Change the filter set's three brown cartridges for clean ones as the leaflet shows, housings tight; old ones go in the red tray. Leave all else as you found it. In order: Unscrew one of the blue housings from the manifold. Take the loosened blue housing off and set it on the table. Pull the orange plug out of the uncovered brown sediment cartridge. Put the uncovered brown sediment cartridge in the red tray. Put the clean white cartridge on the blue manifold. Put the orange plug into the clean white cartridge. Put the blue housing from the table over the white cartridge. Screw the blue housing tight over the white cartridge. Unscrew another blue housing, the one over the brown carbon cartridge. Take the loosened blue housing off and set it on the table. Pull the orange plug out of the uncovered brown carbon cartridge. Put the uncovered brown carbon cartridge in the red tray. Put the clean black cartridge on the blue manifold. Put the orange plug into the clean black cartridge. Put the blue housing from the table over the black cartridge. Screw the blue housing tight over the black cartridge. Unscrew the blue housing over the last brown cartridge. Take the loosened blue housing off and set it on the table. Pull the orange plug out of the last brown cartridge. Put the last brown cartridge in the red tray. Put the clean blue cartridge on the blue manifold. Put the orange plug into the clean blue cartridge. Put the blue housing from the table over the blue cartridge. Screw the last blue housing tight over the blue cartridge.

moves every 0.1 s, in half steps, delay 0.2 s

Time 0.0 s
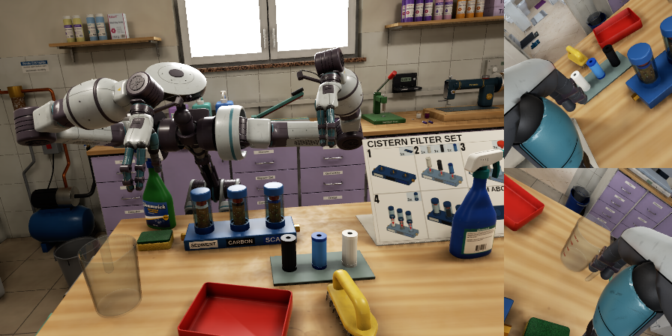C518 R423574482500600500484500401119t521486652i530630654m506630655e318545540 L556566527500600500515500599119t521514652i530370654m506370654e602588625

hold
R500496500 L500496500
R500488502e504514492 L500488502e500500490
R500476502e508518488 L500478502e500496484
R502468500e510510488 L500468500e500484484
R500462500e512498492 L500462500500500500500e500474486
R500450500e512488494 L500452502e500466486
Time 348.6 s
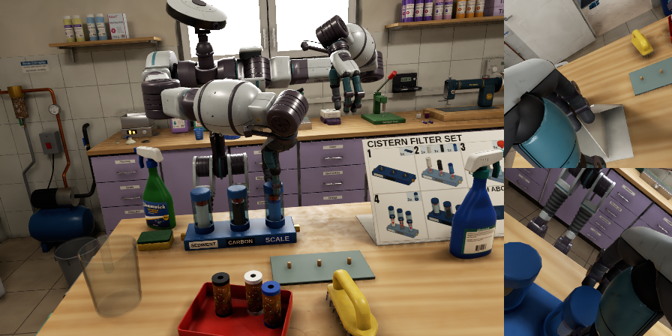C518 R511589486499600499497501600052t521520653i530593655m506591655e431527524 L570543526500600500473500596046t521475653i530409655m506409655e627521643

R494500502500608498500t503525495i499484497e358512486
R496500502500608496500t505524495
R496500504500602496500e370490500
R494500504500594496500
R496500506500586496500e410458508
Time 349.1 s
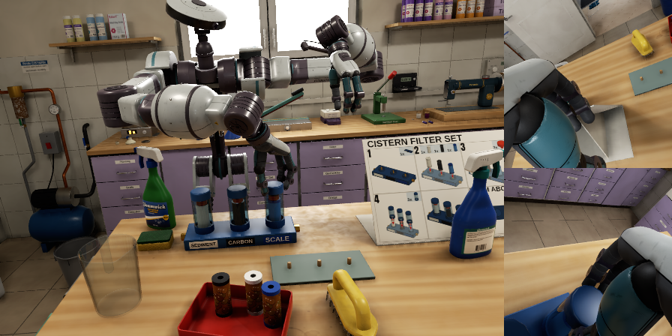C518 R511589485498600499581502559049t519522653i530592654m505591654e399530520 L570543526500600500473500596046t521475653i530409655m506409655e627521643

R496500506500576496500
R496500506500568498500
R496500506500562498500e470430507
R496502508498560500500t506523496i500483497m501491498
R496502508498558500500e492446504
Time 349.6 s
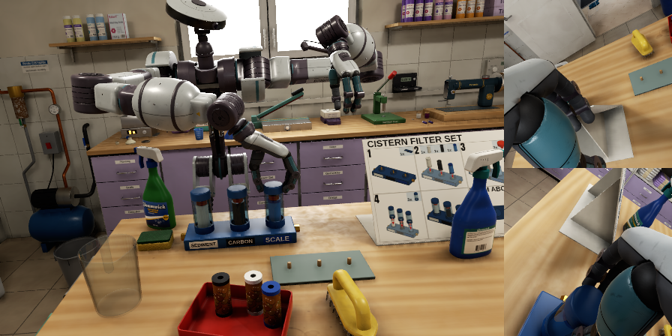C518 R511589485500600501599500486049t519523653i530593654m505592654e379516522 L570543526500600500473500596046t521475653i530409655m506409655e627521643

R498502508500558500500e492498502
R498502508500558500500e492542498
R500502508500566502500e502572496
R500502508500576502500e520566494
R500502508498586502500e544532493
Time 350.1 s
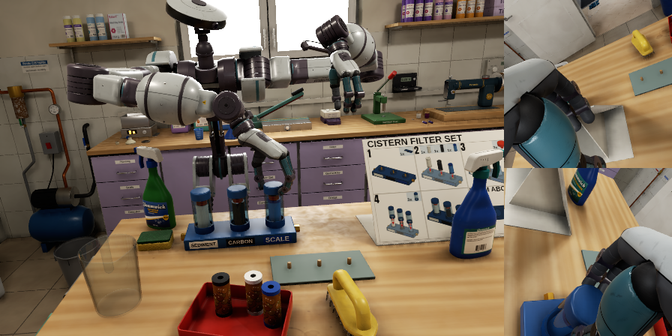C518 R510589485501600501577500436049t520524653i530594655m506592655e377517522 L570543526500600500473500596046t521475653i530409655m506409655e627521643

R502502508498594504500e568506491
R504502508500600504500e588502490
R504502506500604504500e604506492
R504502506498606504500
R504502506500606504500e616518502
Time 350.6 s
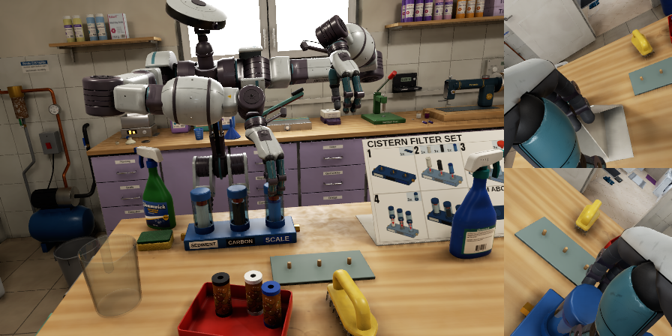C518 R510589486502600501511501401049t521524653i530594655m506592655e388522521 L570543526500600500473500596046t521475653i530409655m506409655e627521643

R504502504500606504500e618494506
R506502502500606504500e614498512
R504502502502606504500e608500514
R504502500502606504500e602468518
R504500500502600504500e594444520
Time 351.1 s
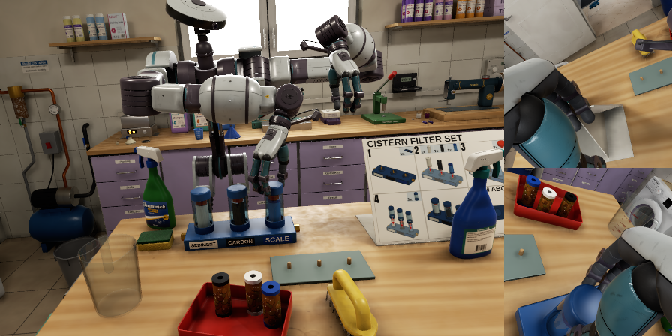C518 R511589486502600499424501435049t522523653i530594655m506592654e416524521 L570543526501600500473500596046t521475653i530409655m506409655e627521643

R502500500500588504500e576448523
R502500500500564502500e552470517
R502500500502532500500
hold
hold
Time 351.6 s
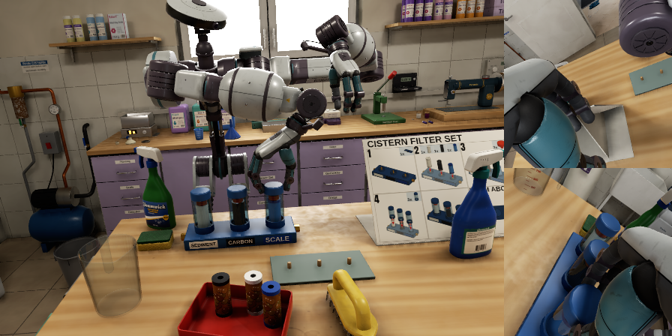C518 R511589486500600499400500504049t522523653i530594655m506591655e436515525 L570543526500600500473500596046t521475653i530409655m506409655e627521643

hold
Rt501522495
R500500500t501518497i499485497m500493498
Rt500507499i500494499m500497499
Rt500499500i500501500m500501500
R502500498500498502500
R502500498500494502500i500501500m500501500
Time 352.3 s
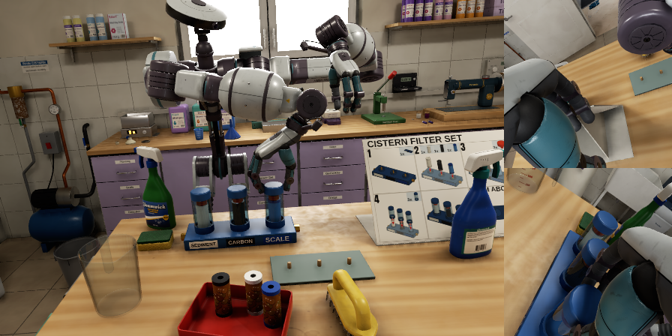C518 R511589486500600500400500505050t522522653i530594655m506592655e437515525 L570543526500600500473500596046t521475653i530409655m506409655e627521643

R500500500500484500500t501500500m500501500
R500500500500470500500t500498500i500502500m500502500e478502494
R500502500500440500500t500495500i500505500m500507500e460508487
R498502502500412500500t499495500i500505500m500506500e436506481
R498500502500398498500t499497500i500503500e414508479
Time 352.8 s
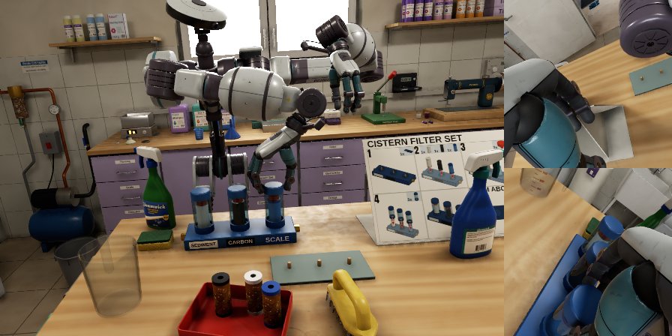C518 R511589486500600500400500492054t523521653i530597655m506594655e435514525 L570543526500600500473500596046t521475653i530409655m506409655e627521643

R498496502500394498500i500499500e404506482
R498502504500392498500
R498502502500392498500m500499500
R498498500500392498500
R496500502502392496500
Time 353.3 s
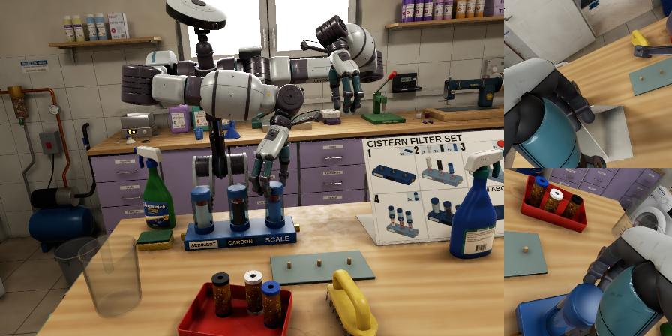C518 R511590486499600500452500412063t522516653i530600655m506600655e409514520 L570543526500600500473500596046t521475653i530409655m506409655e627521643

R496500502502392496500
R496500500502394496500e394502508
R496500500502404496500
R496498500502416496500e434500509
R498500500504424496500
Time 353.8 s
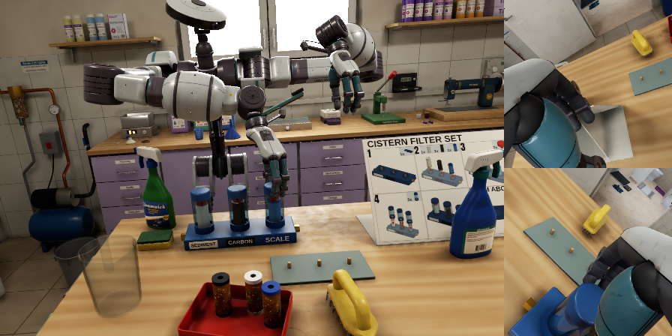C518 R511590487498600500538500407063t522516653i530600655m506599655e388513521 L570543526500600500473500596046t521475653i530409655m506409655e627521643

R500500498504432496500
R500500496504436496500e478512502
R498500498502438496500
R498498498502440498500
R500498498504440498500e508536498
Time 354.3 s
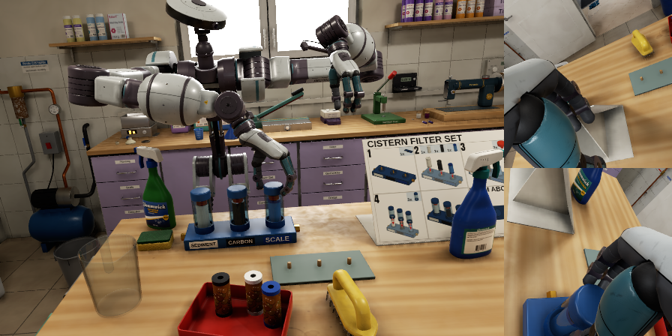C518 R510590486499600499591501458063t522516653i530600655m506599655e377515522 L570543526500600500473500596046t521475653i530409655m506409655e627521643

R500498496504438498500
R502500498502436498500e530548497
R500502498502430500500
R502498498502422500500
R502504498502412502500e588538492
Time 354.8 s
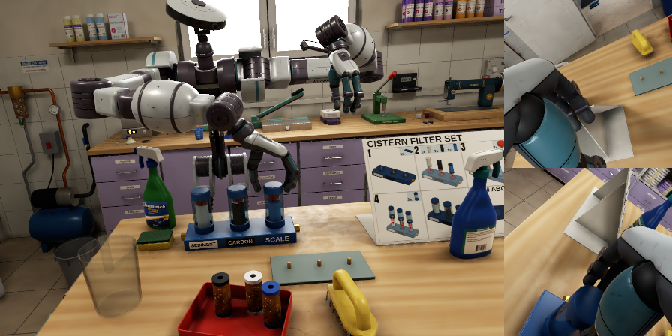C518 R510590486500600499600500508063t522516653i530600655m506599655e380524522 L570543526500600500473500596046t521475653i530409655m506409655e627521643

R502500496502402502500
R504498498502396502500e630502498
R504500500502394502500
R504498500500392504500e646478513
R504498500500392504500
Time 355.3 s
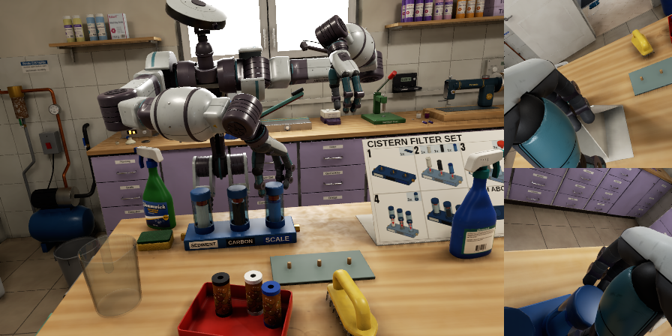C518 R510590486501600499562500579063t522516653i530600655m506599655e402533521 L570543526501600500473500596046t521475653i530409655m506409655e627521643

R504496500500400504500e624470524
R502500502500412506500
R502498500498438506500
R500498500498470504500
hold
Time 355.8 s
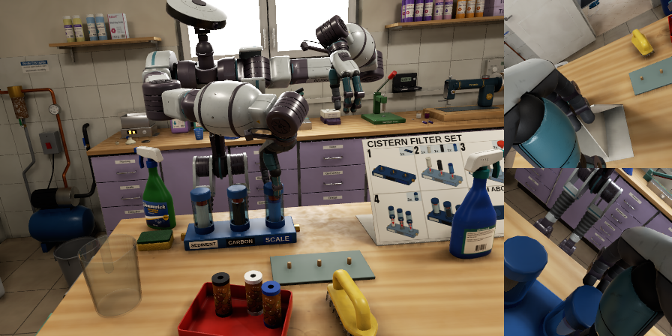C518 R511590486501600501469500595063t522516653i530600655m506599655e436527525 L570543526500600500473500596046t521475653i530409655m506409655e627521643

hold
hold
R502500500t500504500i500496500m500496500
Rt500505500i500495500m500494500
R502500500500506500500t500505500i500495500m500494500
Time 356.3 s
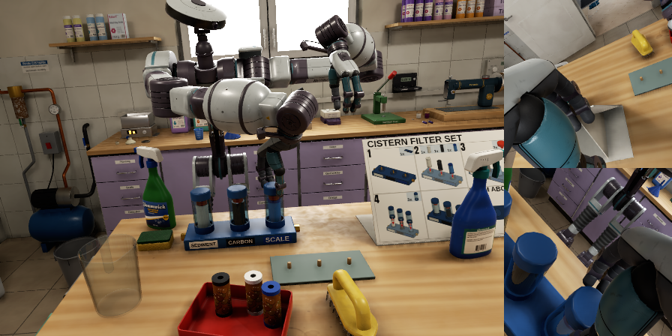C518 R510589485500600500462500593063t522516653i530599655m506599655e437527526 L570543526500600500473500596046t521475653i530409655m506409655e627521643

R500500500500512500500t500504500i500494500m500494500
R498500500500526500500t500504500i500499500m500494500e480500492
R498500500500546500500t500499500i499499500m500499500
R498502500500570500500t501510499i499493499m500497499
R498502500500588500500t502522496i499486497m500494497e404518480
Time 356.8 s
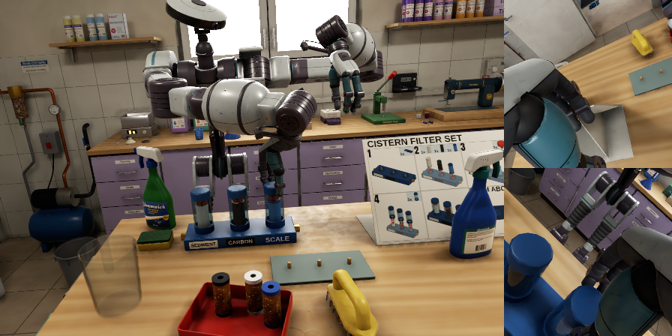C518 R511589486500600500472500596052t521520653i530594655m506591655e435527525 L570543526500600500473500596046t521475653i530409655m506409655e627521643

R496500500500598498500t503529494i500481496m501491497
R496500500500600498500e370514484
R496500502500600496500t503530494i499481496m501491498
R494500502500600496500i499481496e368502498
R494500502500598496500
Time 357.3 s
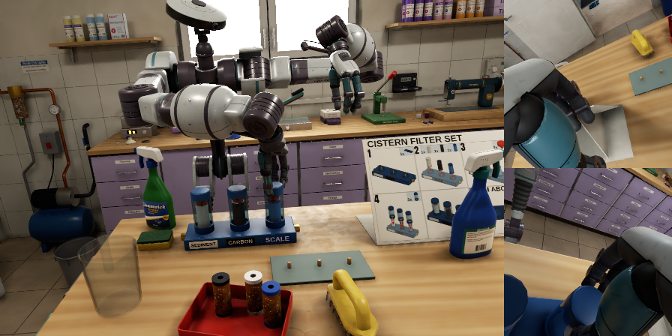C518 R511590486498600499547502588049t520522653i531592655m506590654e411531521 L570543526500600500473500596046t521475653i530409655m506409655e627521643

R496500504500592496500e394474506
R496500504500584496500
R496500504500576496500t506529493m500490497
R496500506500570498500e452440505
R496500506500564498500
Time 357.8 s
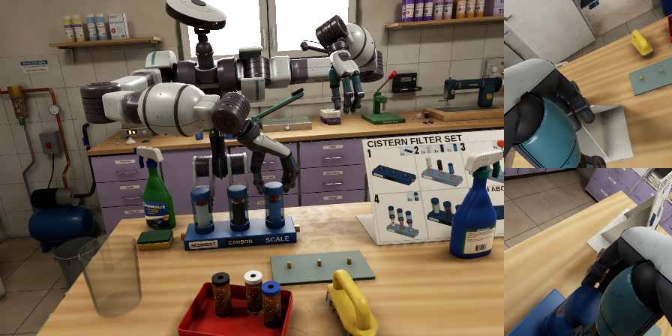C518 R511590486498600500597502523048t519523653i530592655m506591655e384526521 L570543526500600500473500596046t521475653i530409655m506409655e627521643

R496500506498560498500
R496502506498558500500e490454504
R498502508500560500500e492502502
R498502508500564500500t506527494i499479496m501488497e494554500
R498502506498568502500e502578498
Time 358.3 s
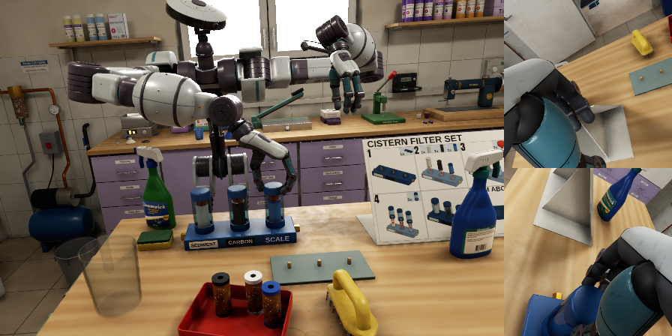C518 R510590486500600500592500461048t520524653i530594655m505592655e377512523 L570543526500600500473500596046t521475653i530409655m506409655e627521643

R500502506498574502500
R500502506498584502500
R502502506498582502500
R502500506498570502500
R502500506500560504500e560498495
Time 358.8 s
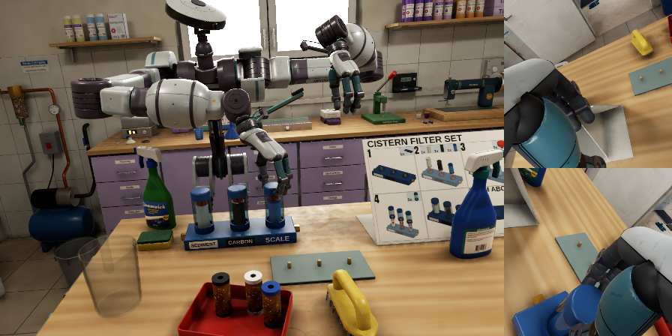C518 R510590485501600500553500415048t522524653i530594655m505591655e381523522 L570543526500600500473500596046t521475653i530409655m506409655e627521643

R502500506500556504500
R502500506500554504500
R502500506500554502500e560506497
R502500504500556502500
R502500504500556502500
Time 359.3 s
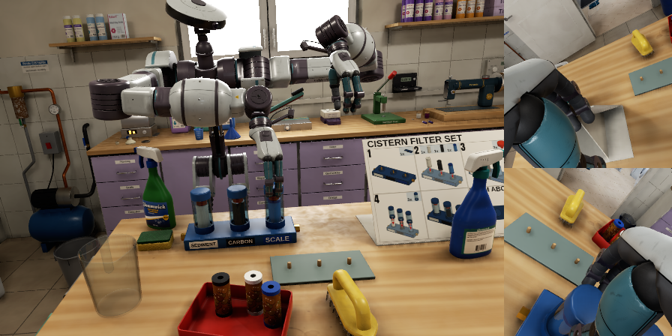C518 R511590486501600500500500400048t522524653i530594655m505591655e395525520 L570543526500600500473500596046t521475653i530409655m506409655e627521643

R502500504500556504500e564510503
R502500504500556504500e566490503
R500500504500552502500e558476503
R500498502500486500500t514527494e486506500
Rt518526494m500486496
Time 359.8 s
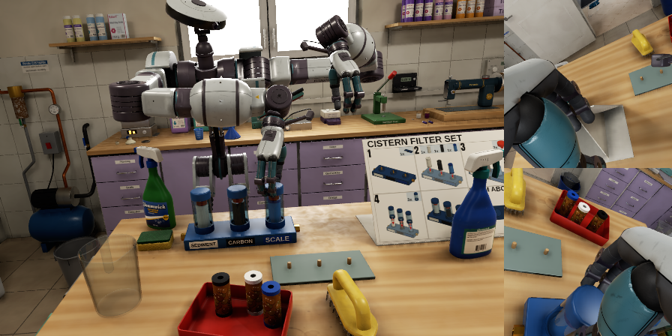C518 R511590485500600499449500414048t512525652i532593655m506593655e411525520 L570543526500600500473500596046t521475653i530409655m506409655e627521643

hold
Rt510527494i498479495m501489497
hold
Rt507518497i499486497m501493498
R504498500500504502500t502504500i500497500m500498500
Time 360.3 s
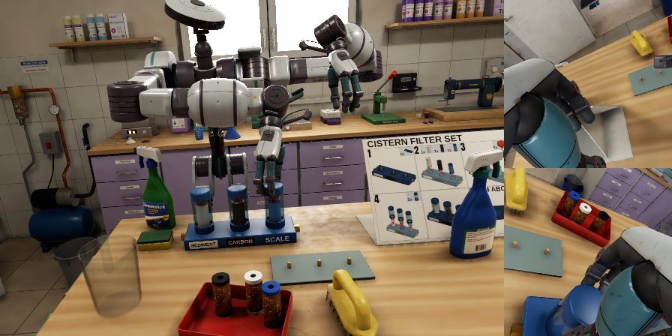C518 R510590486501600499460500409048t519523653i531593655m505590655e407527520 L569542526501600500473500596046t521475653i530409655m506409655e627521643

Rt501499500i501500500m501500500
Ri500501500m500500499
Rt502500500m500501499
R504498502t501499500i500501500
R502492502t501496500i500503500m500503500
